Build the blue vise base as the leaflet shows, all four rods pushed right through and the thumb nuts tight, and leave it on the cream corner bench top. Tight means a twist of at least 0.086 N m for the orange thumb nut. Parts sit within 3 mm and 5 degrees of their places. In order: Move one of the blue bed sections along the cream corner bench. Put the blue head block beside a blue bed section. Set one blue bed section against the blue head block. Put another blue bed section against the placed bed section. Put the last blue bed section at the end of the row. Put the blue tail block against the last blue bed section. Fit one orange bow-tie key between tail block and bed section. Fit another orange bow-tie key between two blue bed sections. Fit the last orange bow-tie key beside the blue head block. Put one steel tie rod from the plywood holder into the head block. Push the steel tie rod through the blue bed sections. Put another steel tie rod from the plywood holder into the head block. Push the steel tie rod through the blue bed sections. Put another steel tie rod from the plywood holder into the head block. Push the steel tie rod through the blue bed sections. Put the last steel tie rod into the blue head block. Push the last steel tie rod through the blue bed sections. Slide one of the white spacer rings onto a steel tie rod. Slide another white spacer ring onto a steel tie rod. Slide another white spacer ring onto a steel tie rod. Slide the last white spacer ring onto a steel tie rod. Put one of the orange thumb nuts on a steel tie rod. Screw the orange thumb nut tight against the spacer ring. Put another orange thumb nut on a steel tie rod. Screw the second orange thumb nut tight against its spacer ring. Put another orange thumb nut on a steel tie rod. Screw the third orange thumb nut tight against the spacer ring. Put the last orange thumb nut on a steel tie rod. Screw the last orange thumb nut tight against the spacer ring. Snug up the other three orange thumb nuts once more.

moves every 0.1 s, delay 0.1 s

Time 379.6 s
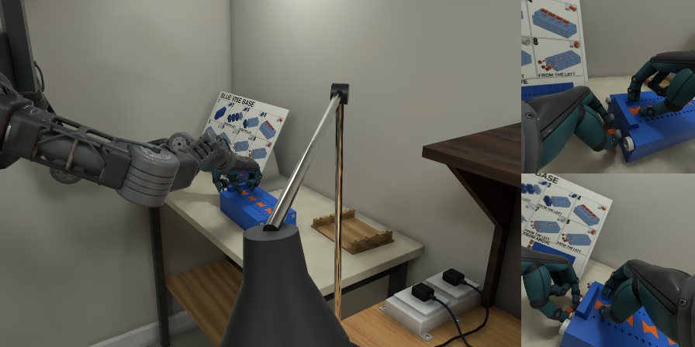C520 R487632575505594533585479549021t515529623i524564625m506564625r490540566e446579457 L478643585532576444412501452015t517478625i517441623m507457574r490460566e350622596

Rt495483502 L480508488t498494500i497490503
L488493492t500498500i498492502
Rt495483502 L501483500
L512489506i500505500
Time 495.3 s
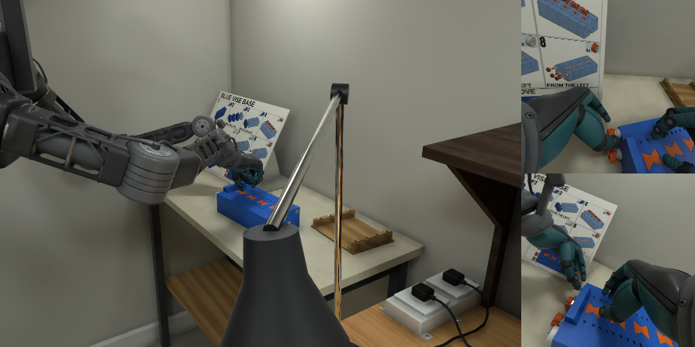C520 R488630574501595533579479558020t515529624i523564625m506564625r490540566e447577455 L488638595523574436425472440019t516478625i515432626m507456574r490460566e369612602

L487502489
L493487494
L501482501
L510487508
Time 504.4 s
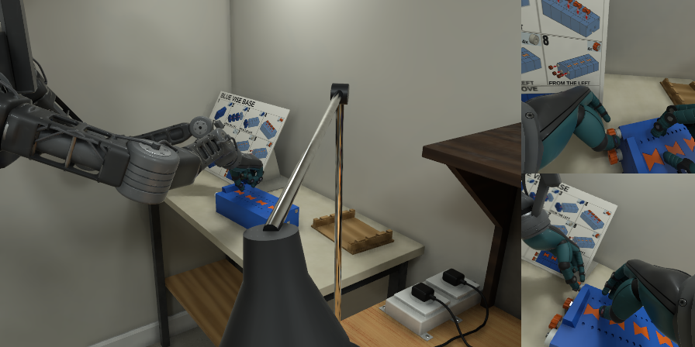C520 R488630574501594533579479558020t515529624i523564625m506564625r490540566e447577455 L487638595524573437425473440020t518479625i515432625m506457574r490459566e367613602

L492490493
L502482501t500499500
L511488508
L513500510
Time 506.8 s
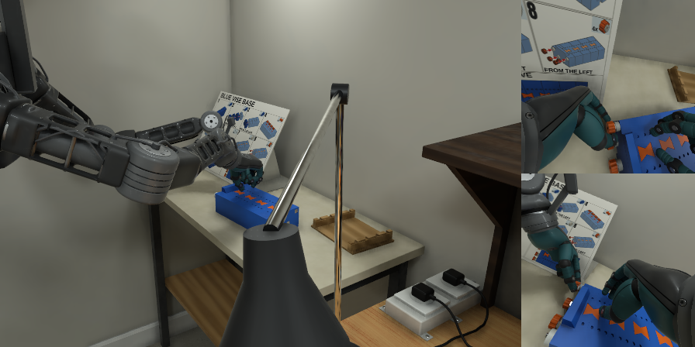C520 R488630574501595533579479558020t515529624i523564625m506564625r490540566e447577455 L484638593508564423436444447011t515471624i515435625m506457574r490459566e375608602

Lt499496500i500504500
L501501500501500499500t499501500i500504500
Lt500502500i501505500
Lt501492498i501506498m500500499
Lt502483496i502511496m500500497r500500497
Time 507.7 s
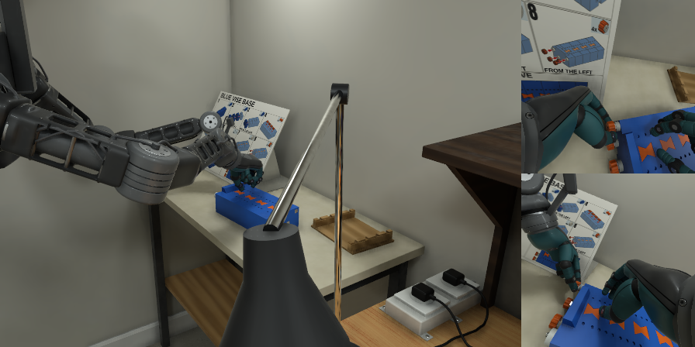C520 R488630574501595533579479558020t515529624i523564625m506564625r490540566e447577455 L485639593509565425435447446007t516469624i516439625m506456571r490459562e375608602

L498499499509500489500m500500497r500499497
L499499499506500493500
L500499500504500495500t499487496i502513495m500500497r500499497
L500499500504500495500t499493498i502509497m500500497
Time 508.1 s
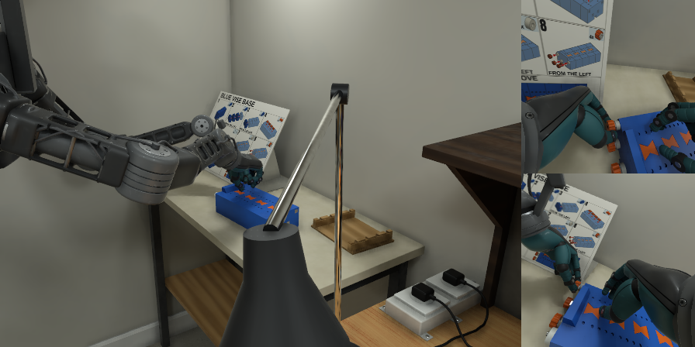C520 R488630574501595533579479558020t515529624i523564625m506564625r490540566e447577455 L484638593519571433429463441006t516468624i515438625m507456567r490458558e368613602

L499500500504500494500m500500497r500499498
L499499500505499494500m500499497r500499498
L499499500508499491500
L499498499511500487500t499491498i502512497
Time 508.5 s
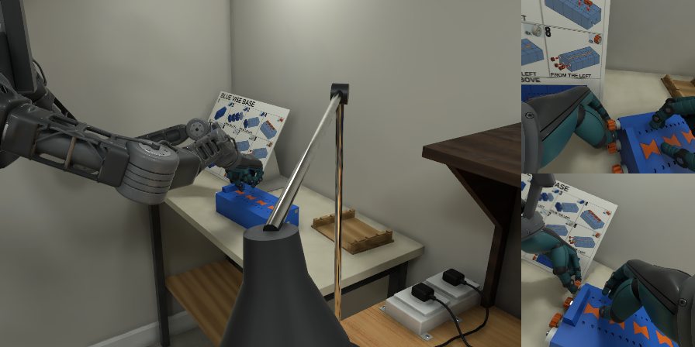C520 R488630574501595533579479558020t515529624i523564625m506564625r490540566e447577455 L484639593526575439426475438007t516468624i516437625m507455563r490457556e364615601

L498499499513500485500t499489497i502514496
L498498499512500485500t499488496i502517494
L498498499509500489500t499487496i502519493
L499498500506500492500t500485495i504520492
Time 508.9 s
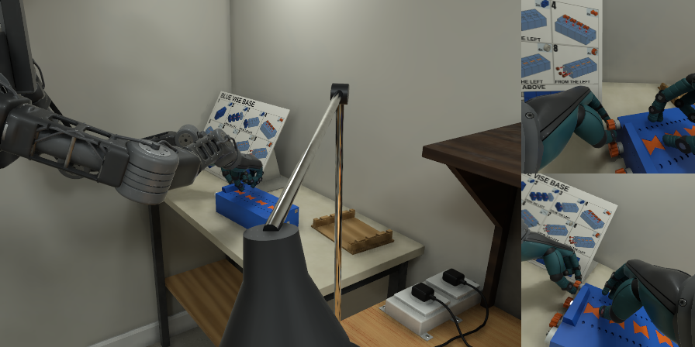C520 R488630574501595533579479558020t515529624i523564625m506564625r490540566e447577455 L484639593540577450423498436006t516467624i515437625m507455563r490457555e357618600

L500498501504500494500t500484495i504521492
L500498500504500495500e493502501
L500498500505500495500
L500499500504500495500
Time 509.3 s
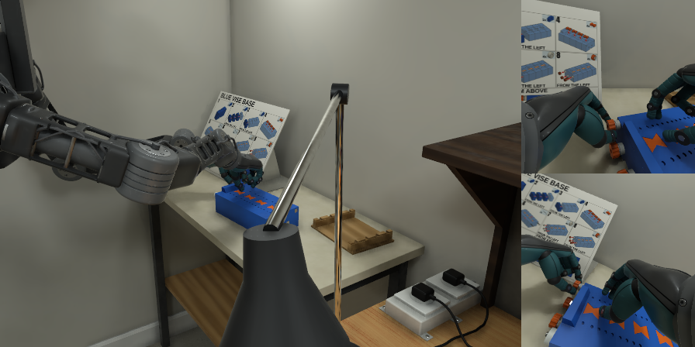C520 R488630574501595533579479558020t515529624i523564625m506564625r490540566e447577455 L484638593546577456424509436006t516467624i516438625m507455563r490457555e353620599

L500499500502500496500
hold
hold
hold
L500500500
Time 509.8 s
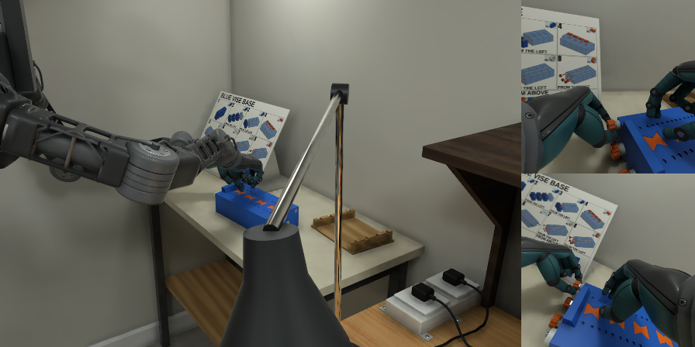C520 R488630574501595533579479558020t515529624i523564625m506564625r490540566e447577455 L484638593550576458424514436006t516467624i516438625m507455563r490457555e351620599

hold
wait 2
Lt500485495i502518493
Lt500493498i501508498
Lt500501500i501500500
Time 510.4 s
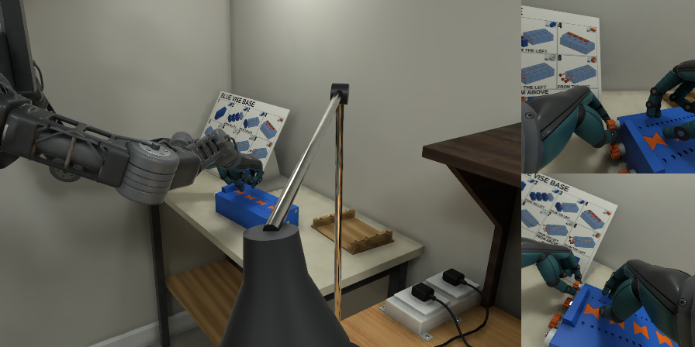C520 R488630574501595533579479558020t515529624i523564625m506564625r490540566e447577455 L484639593550576458424514436006t516467624i515438625m507455563r490457555e351620598

Lt500503500i501498500
Lt500504500i500496500
Lt500503500
Li500498500
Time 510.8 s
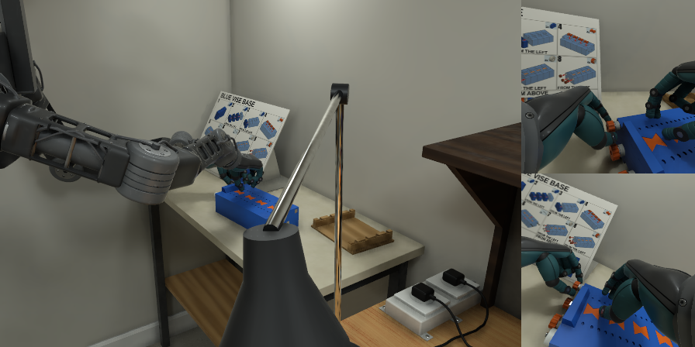C520 R488630574501595533579479558020t515529624i523564625m506564625r490540566e447577455 L484638593550576458424514436012t516471624i516434626m507455563r490457555e351620598

Lt500502500m500501504r500501503
Li500499500m500502507r500502506
Li499499500m500502507r501503507
Lm500500506r500501506
Lm500500502r500500504
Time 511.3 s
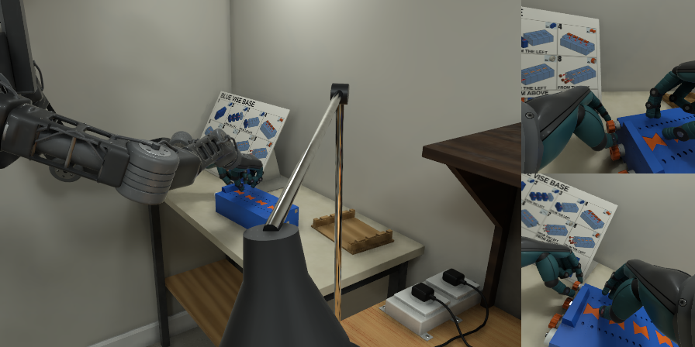C520 R488630574501595533579479558020t515529624i523564625m506564625r490540566e447577455 L484638593550576458424514436014t515473624i516432626m507457569r490460561e351620598

Lt500501501m500500502r500500503
Lm499500502
hold
Lm500499502
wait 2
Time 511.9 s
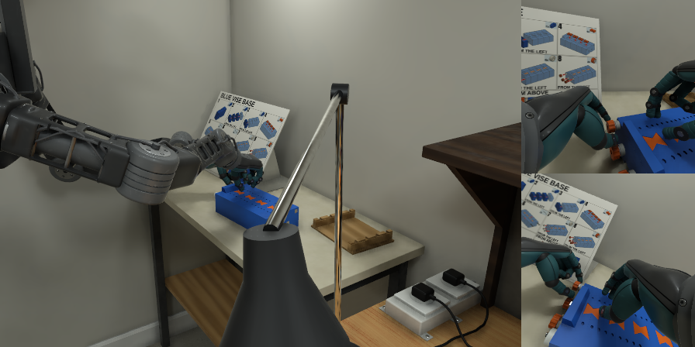C520 R488630574501595533579479558020t515529624i523564625m506564625r490540566e447577455 L484638593550576458424514436015t515474625i515432626m506457574r490460566e351621598

L501500500499500502500
L502499502492500510500
L503498503484500519500
L504498504480500523500
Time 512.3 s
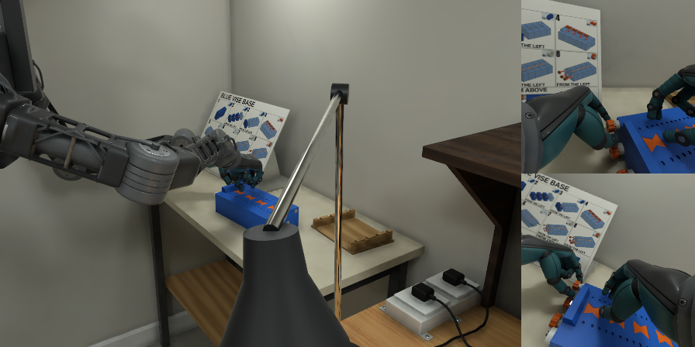C520 R488630574501595533579479558020t515529624i523564625m506564625r490540566e447577455 L484639593542577452424502436015t515474625i515432626m507457574r490460566e353620599

L504499503480501524500
L503500503480501525500
L503499503481501523500
L502499502488500514500
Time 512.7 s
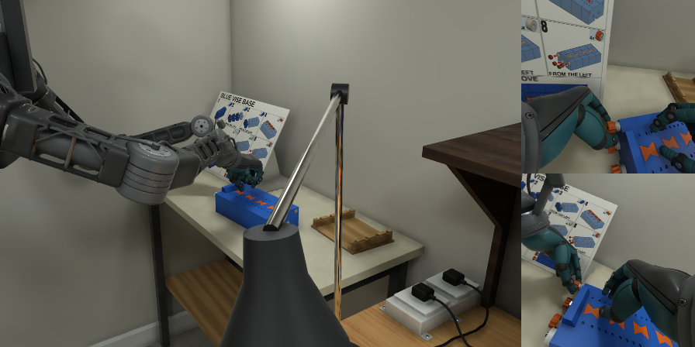C520 R488630574501595533579479558020t515529624i523564625m506564625r490540566e447577455 L484638593515569429431456443015t515474625i515432626m507457574r490460566e368612603

Lt499493500i500506500
hold
L499500500501500500500t500494500i501506500
Lt500498499i500503499
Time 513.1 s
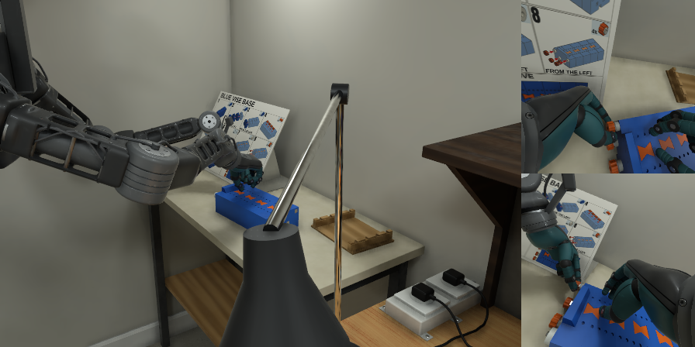C520 R488630574501595533579479558020t515529624i523564625m506564625r490540566e447577455 L484638593510565425435447446008t515469625i515436626m507457574r490460566e374609603

Lt501491497i501510497m500500499r500500499
Lt502483494i503516494m500500497r500500497
Lt502479493i503520493
Li503520493m500500497r500500497
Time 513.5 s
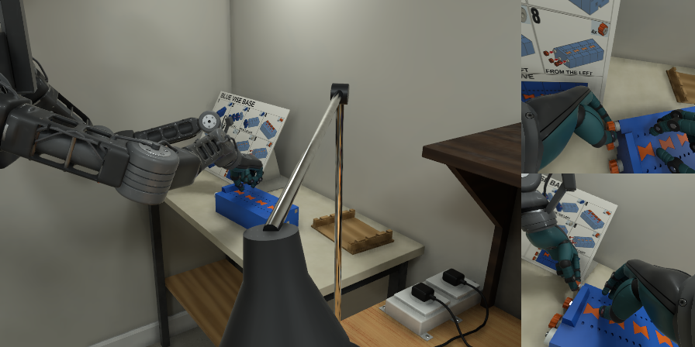C520 R488630574501595533579479558020t515529624i523564625m506564625r490540566e447577455 L484638593510565425435447446006t515468624i516438625m507456572r490460564e374609603

Lm500500497r500500497
Lm500500497r500500497
Lm500500497r500500497
hold
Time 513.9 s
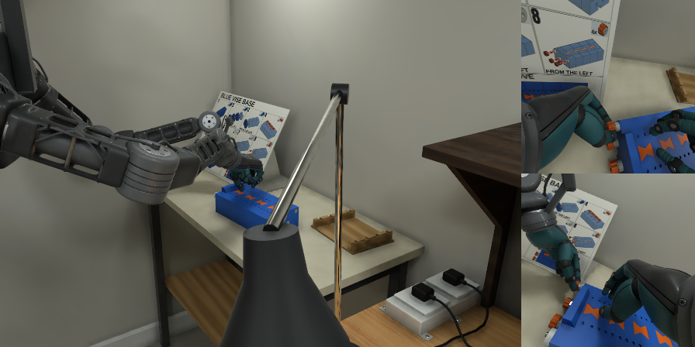C520 R488630574501595533579479558020t515529624i523564625m506564625r490540566e447577455 L484638593510565425435447446006t515468624i515438625m507456569r490460560e374609603

L500499501m500500497r500499497
hold
Lm500500497
Lr500499499
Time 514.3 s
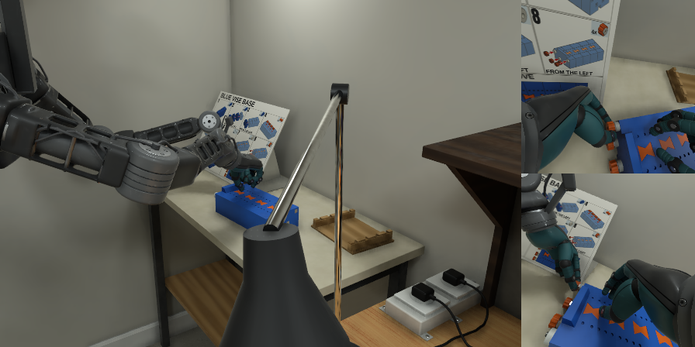C520 R488630574501595533579479558020t515529624i523564625m506564625r490540566e447577455 L484638593510565425435447446006t515468624i515438625m507456565r490459557e374609603

hold
L500499501503500496500m500499498r500498499
L499499500508500491500
L498498499511500487500
L498499499512500486500
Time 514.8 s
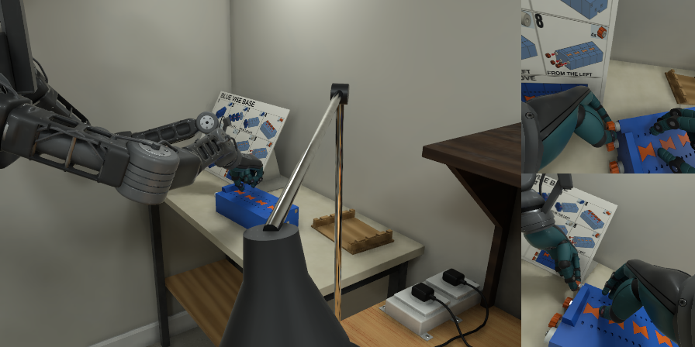C520 R488630574501595533579479558020t515529624i523564625m506564625r490540566e447577455 L485638594514569429432455443006t515468624i515438625m507455563r490457556e371610603

L498499499512500486500
L498499499512500486500
L498499499510500487500
L499499500507500491500
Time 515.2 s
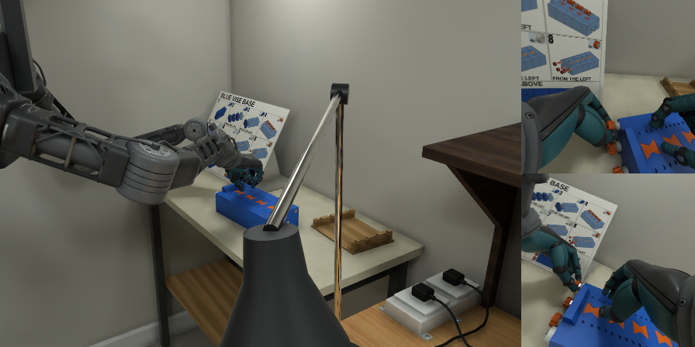C520 R488630574501595533579479558020t515529624i523564625m506564625r490540566e447577455 L484638593531576443424483437006t517466624i515437626m507455562r490457556e360616602

L500499500505500494500
L500499500504500495500t499483494i504522492
L500500500500500500500
hold
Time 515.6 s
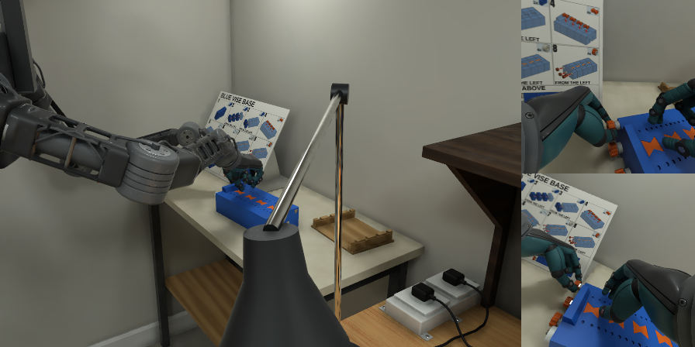C520 R488630574501595533579479558020t515529624i523564625m506564625r490540566e447577455 L484638593537577448423493436005t517466624i515437626m507455562r490457556e358617601

L501499501
hold
hold
L500500500500500500500t498486495i503519493
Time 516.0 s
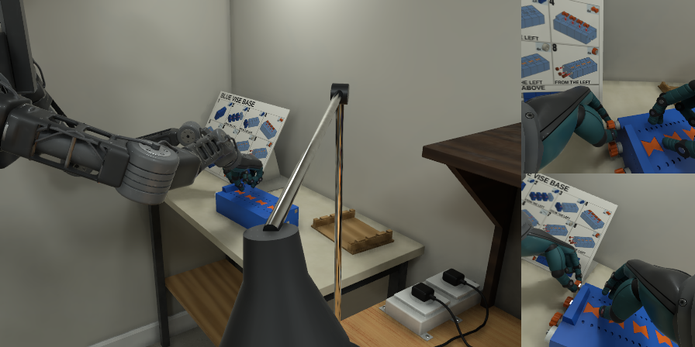C520 R488630574501595533579479558020t515529624i523564625m506564625r490540566e447577455 L484638593535577446423491436006t517466624i515436626m507455562r490457556e359617601

Lt499494498i501508498
Lt500501500i500499500
Lt500503500i500497500
Lt500504500i500496500
Lt499506500i500496499m500501504r500502504
L500500500i500498499m500501506r500501505
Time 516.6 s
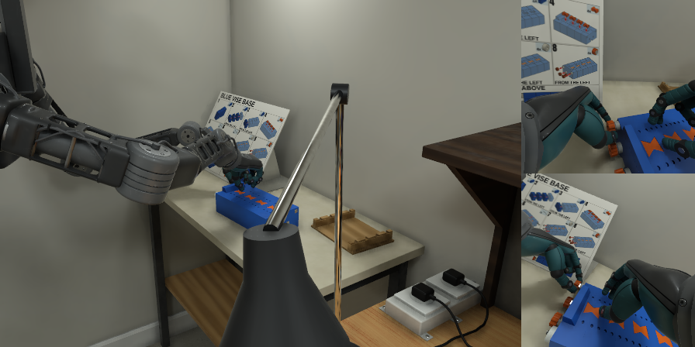C520 R488630574501595533579479558020t515529624i523564625m506564625r490540566e447577455 L484638593535577446423491436013t516471624i515432626m507456563r490457557e359617601

Lm499500506r500501505
Lt499501500i500501500m499500506r500501505
Lm500500506r500501505
Lm500501504r500501504
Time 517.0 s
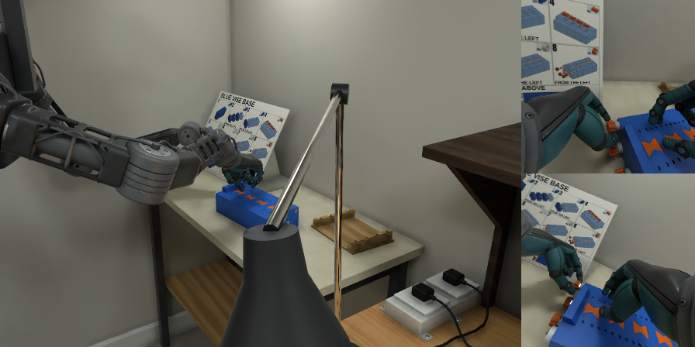C520 R488630574501595533579479558020t515529624i523564625m506564625r490540566e447577455 L484638593535577447423491436015t515474624i515431625m506456572r490459564e359617601

Lm500500502
Lm500500501
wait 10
L502501501493500508500
L504502502486500517500
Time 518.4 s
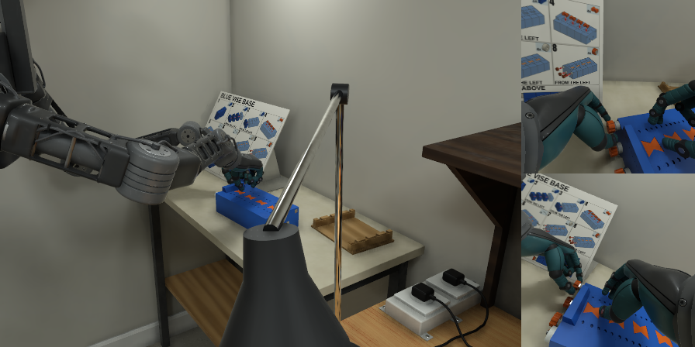C520 R488630574501595533579479558020t515529624i523564625m506564625r490540566e447577455 L484638593532576444424485437015t515474624i515432625m507457574r490460566e360616602

L506500503483500520500
L505500502483501519500
L501501501489501512500
L500500501t500496500i500505500
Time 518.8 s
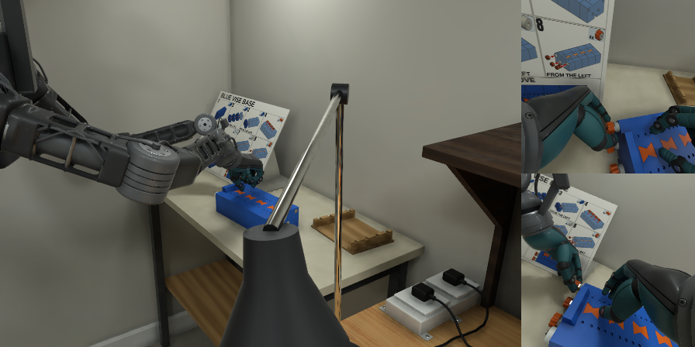C520 R489630574501595533579479558020t515529624i523564625m506564625r490540566e447577455 L485638594513568427431454444015t515474624i515432625m507457574r490460566e372610603

L499501500
L500500500501500500500i500505500
L500500500t500497500i501505500
L500500500501500499500t500498500i500504499
